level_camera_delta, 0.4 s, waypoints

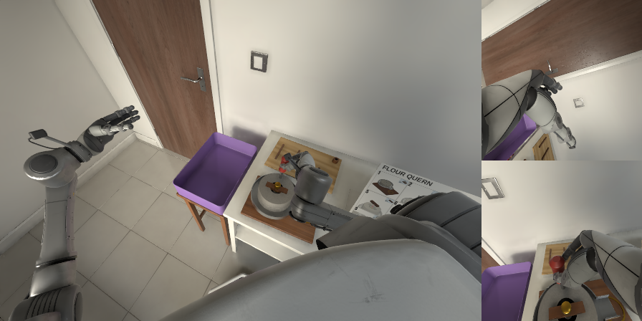R 173 564 425, -43 77 47, 75 1 66, 10, tips 16 33 134, 18 70 135, 7 49 67, -11 46 61. L -340 370 454, 90 -17 40, 34 -29 -90, 104, tips 9 10 133, 25 -112 135, 7 -113 135, -11 -113 131. Camera 815, 0 79 61, 100 0 0

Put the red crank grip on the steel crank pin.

R500510500501500499490t504528489i504473490m500500501r500499500 L501500500500500500500
